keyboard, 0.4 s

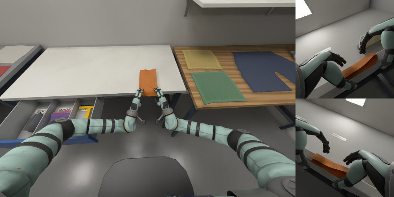R 52 499 375, -47 29 83, -2 -95 32, 62, tips 13 2 104, 17 77 105, 3 77 105. L -31 501 371, 37 29 88, 2 95 -32, 61, tips 13 -2 104, 18 -76 105, 3 -76 105. Base. Head -3 45. Camera 1312, 1 82 57, 100 -1 0

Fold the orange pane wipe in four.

R> w12 x4 thumb 0 2 0 index 0 -3 0 middle 0 -2 0 L> a1 w13 x3 thumb 0 -2 0 index 0 1 0
